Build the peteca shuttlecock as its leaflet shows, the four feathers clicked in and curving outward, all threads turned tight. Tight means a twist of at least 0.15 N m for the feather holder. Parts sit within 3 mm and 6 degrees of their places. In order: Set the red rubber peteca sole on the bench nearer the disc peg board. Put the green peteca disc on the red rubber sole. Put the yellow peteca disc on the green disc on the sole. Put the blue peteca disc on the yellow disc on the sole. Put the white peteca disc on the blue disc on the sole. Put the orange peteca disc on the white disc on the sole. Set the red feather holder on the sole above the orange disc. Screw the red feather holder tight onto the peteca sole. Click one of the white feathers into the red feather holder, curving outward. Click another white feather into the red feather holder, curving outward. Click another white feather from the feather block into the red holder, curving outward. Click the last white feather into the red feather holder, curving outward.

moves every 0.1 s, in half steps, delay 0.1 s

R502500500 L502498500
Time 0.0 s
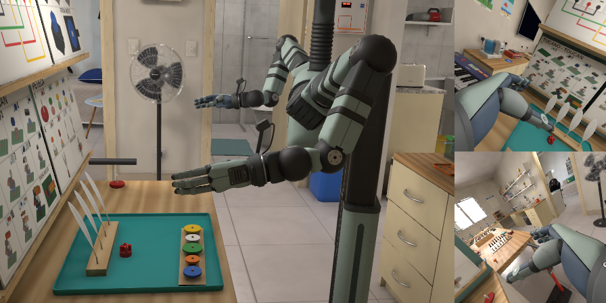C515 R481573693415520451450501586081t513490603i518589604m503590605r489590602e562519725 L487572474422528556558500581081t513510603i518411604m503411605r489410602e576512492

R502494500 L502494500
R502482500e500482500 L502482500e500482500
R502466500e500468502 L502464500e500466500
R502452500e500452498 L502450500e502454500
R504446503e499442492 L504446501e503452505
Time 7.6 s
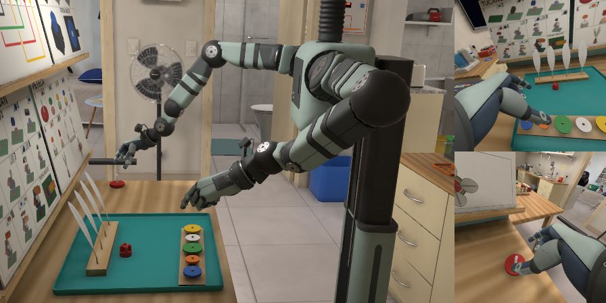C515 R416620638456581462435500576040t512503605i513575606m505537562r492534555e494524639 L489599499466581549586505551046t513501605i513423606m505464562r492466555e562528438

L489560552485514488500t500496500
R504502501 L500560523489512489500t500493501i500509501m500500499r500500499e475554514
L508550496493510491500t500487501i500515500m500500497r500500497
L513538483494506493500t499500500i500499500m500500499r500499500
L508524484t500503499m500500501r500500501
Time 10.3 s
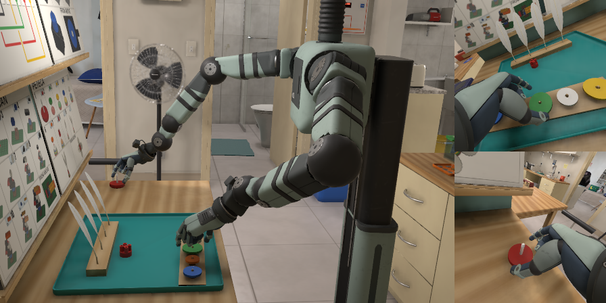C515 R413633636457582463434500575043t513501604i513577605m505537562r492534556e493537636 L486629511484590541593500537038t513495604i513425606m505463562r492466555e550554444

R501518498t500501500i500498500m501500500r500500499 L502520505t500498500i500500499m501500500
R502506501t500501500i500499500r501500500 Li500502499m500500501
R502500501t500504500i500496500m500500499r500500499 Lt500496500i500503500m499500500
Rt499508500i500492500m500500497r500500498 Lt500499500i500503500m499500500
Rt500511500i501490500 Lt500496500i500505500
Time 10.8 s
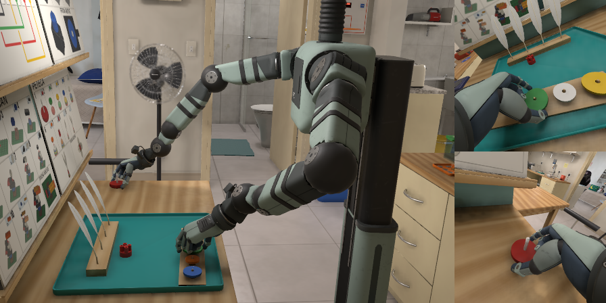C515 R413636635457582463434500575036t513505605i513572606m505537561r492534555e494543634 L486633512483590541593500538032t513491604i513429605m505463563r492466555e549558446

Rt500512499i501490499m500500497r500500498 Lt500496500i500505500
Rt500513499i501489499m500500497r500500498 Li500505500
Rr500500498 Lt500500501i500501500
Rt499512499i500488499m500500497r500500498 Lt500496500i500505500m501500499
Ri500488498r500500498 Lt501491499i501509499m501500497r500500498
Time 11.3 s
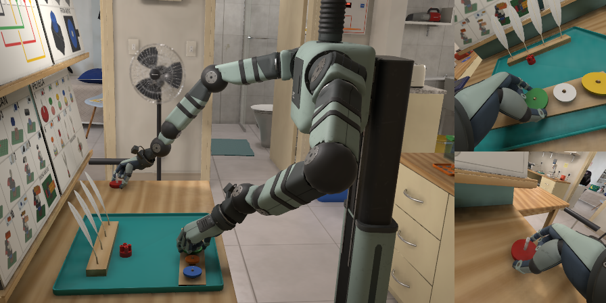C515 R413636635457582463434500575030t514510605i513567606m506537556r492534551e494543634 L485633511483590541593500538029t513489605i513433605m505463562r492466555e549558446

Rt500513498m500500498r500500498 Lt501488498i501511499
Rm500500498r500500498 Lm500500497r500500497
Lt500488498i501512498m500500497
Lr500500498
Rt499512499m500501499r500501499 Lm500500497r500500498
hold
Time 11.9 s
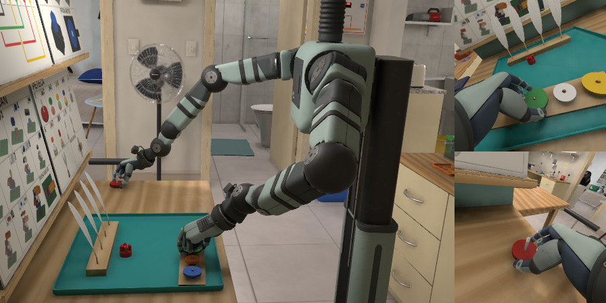C515 R413636635457582463434499575028t514511604i512566605m506537554r492534548e494543634 L485633511483590541593500538027t513488604i513434605m506463557r492466551e549558446

R504496500 Lm500500497r500500498
R508482495
R514466486t500511499r500501499 Lm500499498r500499498
R525460473500492500500
R536468460500484500500
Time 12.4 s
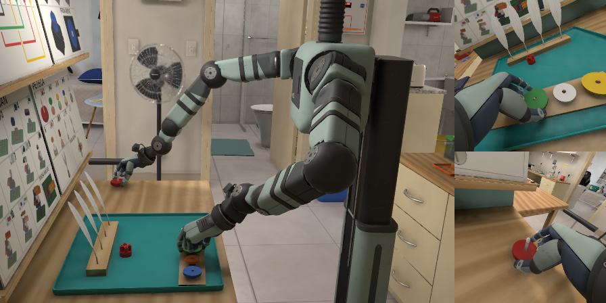C515 R414633634457582463434499575028t512512604i512566605m506538553r492535547e493538634 L485633512483590540593500538027t512488604i513434605m506463554r492466549e549558446

R545482448500476500500
R550494440500468500500 Lt501488499r500499499
R554498435498464499500
R555498433498464499500
R555498433500464500500
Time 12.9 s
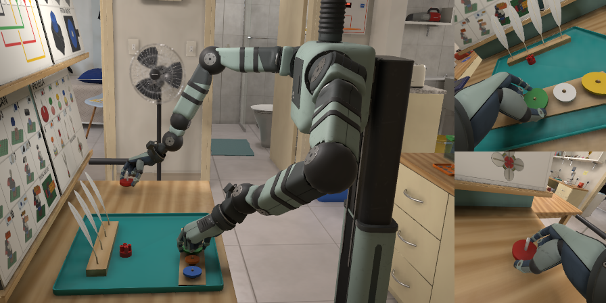C515 R427629617468582453417500555028t512511605i512566605m506538553r492536547e492527632 L485633511483590541593500538027t512488604i513434605m506462553r492465547e549558446

R556500436500462500500
R553500437500464500500
R548500439500468500500e495500466
R543506448498474499500
R538514456498482499500 L502500501
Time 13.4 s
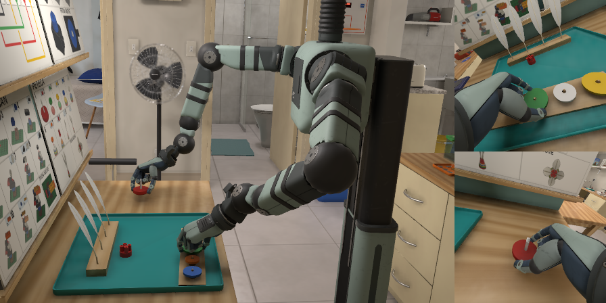C515 R439629601482582446405499530028t512512605i512566605m506538553r492536547e491525627 L485633512483590541593500538027t512488605i513434605m506462553r492464547e549558446

R529522468498490499500
R522524476
R514520486
R510514491
R506506496
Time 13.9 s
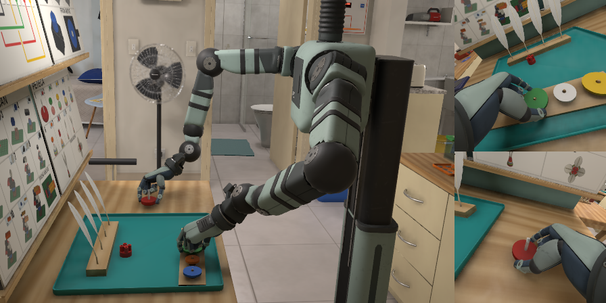C515 R446634593488582444402500521028t512512605i512566605m506538553r492536547e491529623 L485633511483590541593500538027t512488605i513434605m506462553r492464547e549557447

hold
hold
R501502503 Lt502487498r500499499
R501506503
R502508501
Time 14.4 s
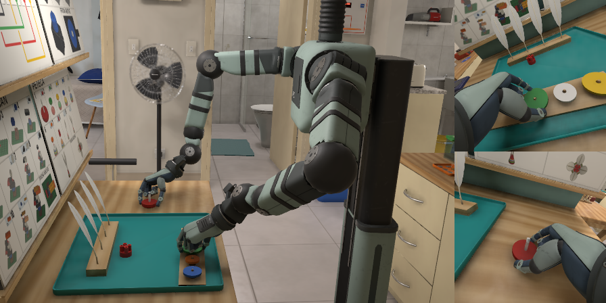C515 R447635592488582444402500521028t512512605i512566605m506538553r492536547e491531622 L485633511483590541593500538027t513488605i513434605m506462553r492464547e549557447

R502506501
hold
hold
hold
R502500501
hold
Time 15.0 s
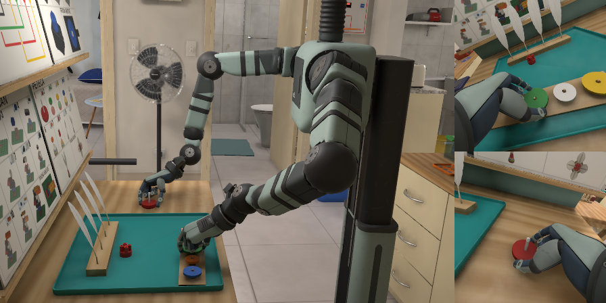C515 R446636592488582444402500521028t513511605i512566605m506538553r492536547e491532623 L485633511483590541593500538027t514488604i513434605m506462553r492463546e549558447

hold
R502500501
R502498501
hold
hold
Lt500488499i501512499
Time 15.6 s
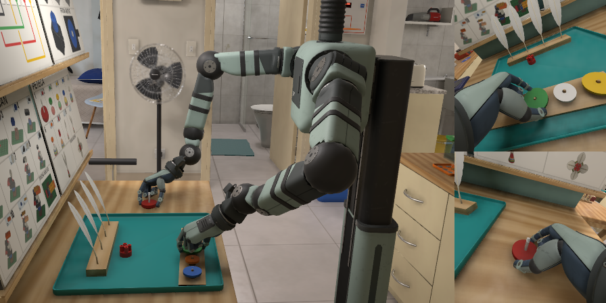C515 R446636592488582444402500521028t513511605i512566605m506538553r492536547e491531622 L485633511483590541593500538027t514488604i513434605m506462553r492463546e549558447

Rt501508499i501493499 L502494501
Rt500502500i500498500 L501476503
Rt500499500i500501500 L498460510
L489456530500502500500
Rt500499500 L478458554500504500500
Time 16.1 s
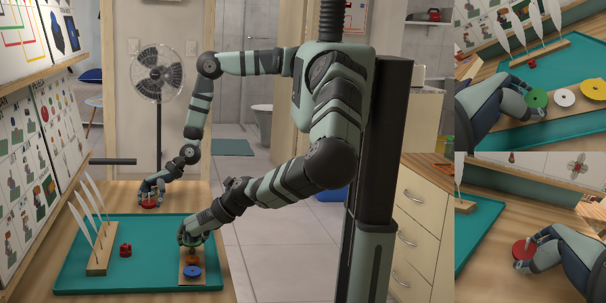C515 R446636592488582444402500521031t513510605i512568605m506538553r492536547e491531622 L485628513483590541593500537027t513488605i513434605m506462553r492463546e549555446

R501500503t500499500i500501500 L466460573500506500500
R502496505t500498500i500502500 L460466583500508500500e443538539
R505484515t500495500i500506500m500499502r500499502 L458476591500508500500e436546553
R507470526499498502500t500498500i500503500m500499504r500499503 L457488597500508500500e430550568
R506460536499494502500t500496500i500504500m500500505r500499504 L454494600498510499500e430550579
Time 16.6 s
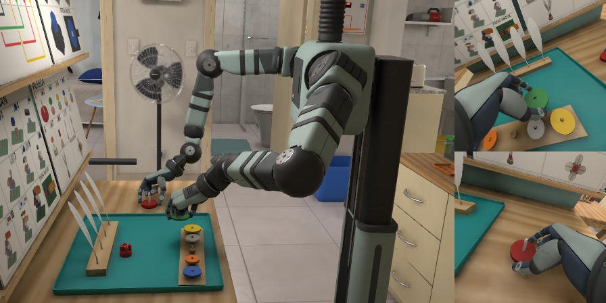C515 R447634594488582444402500521036t513506605i512572605m506537554r492535548e491530623 L475620533486590542595500532027t513488605i513434605m506462553r492463546e536562453

R500456545496490500500t500498500m500500505r500499505 L454500600498510499500e434546584
R490454556492480499500t500495500i501505500m500500505r500499505 L455500598500508500500e440538587
R483456564488472498500t500498500i501502500 L455500598500508500500e444530588
R480456565487468500500t500496500i500504500r500500502 L452500600500510500500e447522591
R481460561487468500500t500498500i500502500m500500501 L452500600500510500500e451512593
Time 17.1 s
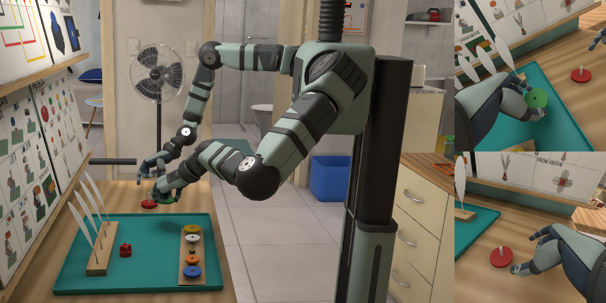C515 R445623607497578438400501505043t513502605i513577605m506537561r492534554e492524632 L462620559490590542597500524027t513488605i513434605m506462553r492463546e520573475

R484464554487472500500t500495500i500505500 L456500597500508500500e455502592
R487468546489476500500t500498500i500502500 L458500591500508500500e458496589
R491474535492482499500t500496500i500504500 L462498580500508500500e466492581
R493480525494486500500t500498500 L469498567501506503500e473490571
R494486515496490500500 L476502553501504503500
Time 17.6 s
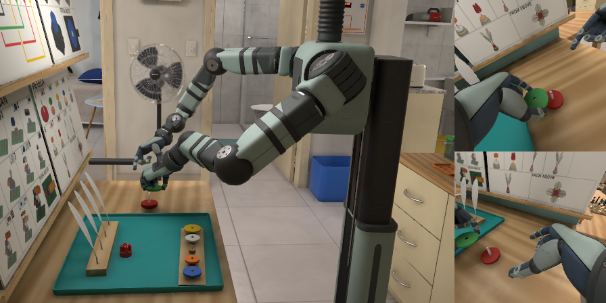C515 R440614620512572431402500482052t513495605i513583605m505537562r492534555e496531646 L450621585494590543599499516027t513488605i513434605m506462553r492463546e508573502

R499490508498494499500 L481504540
L488504526
L494502515
hold
L500500500
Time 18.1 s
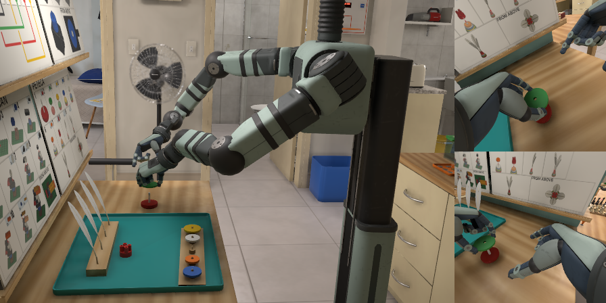C515 R440613622514571431402500480052t513495605i513584605m505537562r492534555e497533648 L446622592493590543599500515027t513488605i513434605m506462553r492463546e506572509

hold
hold
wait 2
R503498497 L504498495
R504498495
L501498496
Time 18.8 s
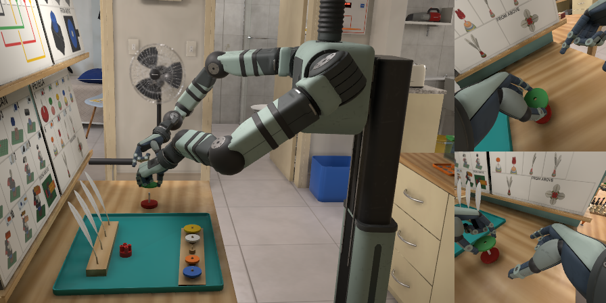C515 R440613622514571431402500480052t513495605i513584605m505537562r492534555e497533648 L446622592493590543599500515027t513488605i513434605m506462553r492463546e506572509

R501496496
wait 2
L503498497
hold
Lt500488498
hold
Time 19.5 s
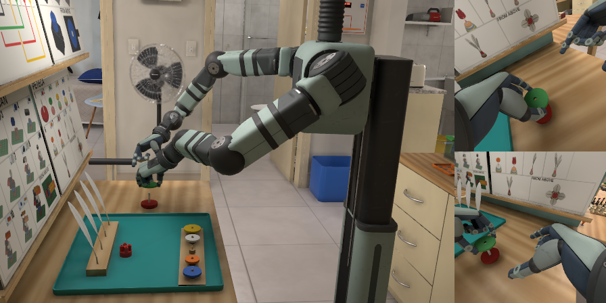C515 R440613621514571431402500480052t513495605i513584605m505537562r492534555e497532648 L446622592493590543599500515027t513488605i513434605m506462553r492463546e506572509

hold
L501506496
L502516494
L503520493
L503518493
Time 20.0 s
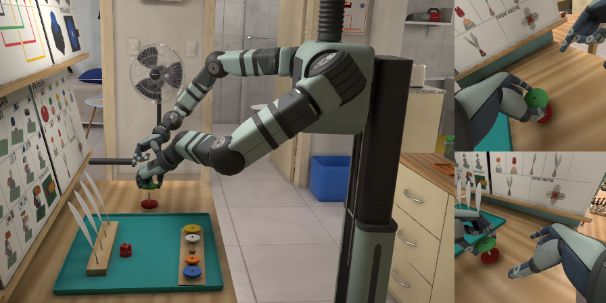C515 R440613621514571431402500480052t513495605i513584605m505537562r492534555e497532648 L446624591493590543599500515027t513488605i513434605m506462553r492463546e506572509

L502514494
L501512496
L503510499
L503508499
hold
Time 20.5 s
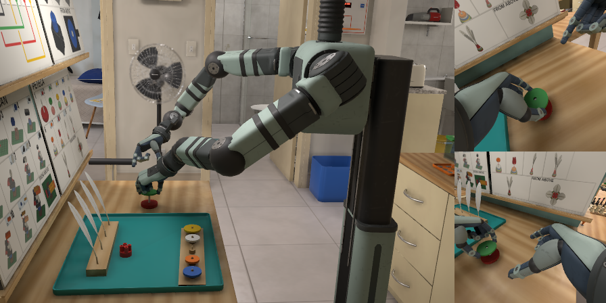C515 R440613621514571431402500480052t513495605i513584605m505537562r492534555e497532648 L446628590493590543599500515027t513488605i513434605m506462553r492463546e506572509

hold
hold
L503512499
L503526499
L503530499
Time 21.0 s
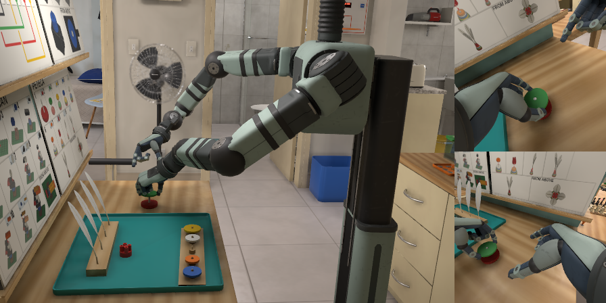C515 R440613621514571431402500480052t513495605i513584605m505537562r492534555e497532648 L446630590493590543599500515027t513488605i513434605m506462553r492463546e506572509

L501526498t500491499i500509499
Lt500497500i500503500
L503504497t500501500i500499500
R503498497 L503502497e505506504
Lt500501500i500499500
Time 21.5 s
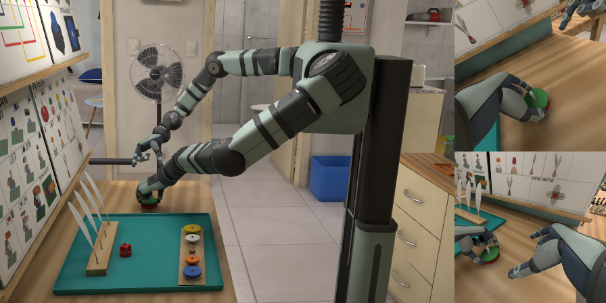C515 R440613621514571431402500480052t513495605i513584605m505537562r492534555e497532648 L446635590493590543599500515029t513489605i513433606m506462553r492463546e507573511

Lt500501500
Lt500503500i500497500
Lt499504500i500496500
Lt499504500i500496500
Lt500502500i500499500m500500501r500501501
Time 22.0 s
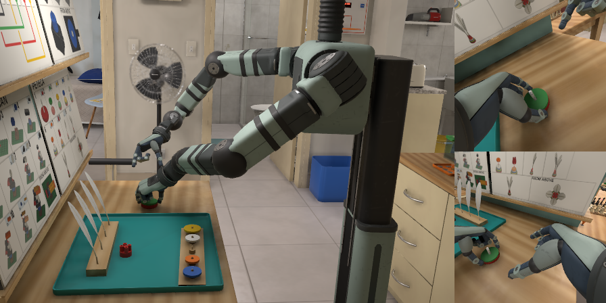C515 R440613621514571431402500480052t513495605i513584605m505537562r492534555e497532647 L446635590493590543599500515034t513493605i513429606m506462553r492463546e507574511

Lt501500500m500501505r500501504
Lt500499500i500501500m500500505r500501504
Lm500500505r500501504
Lm500500505r500501504
Lr500501504
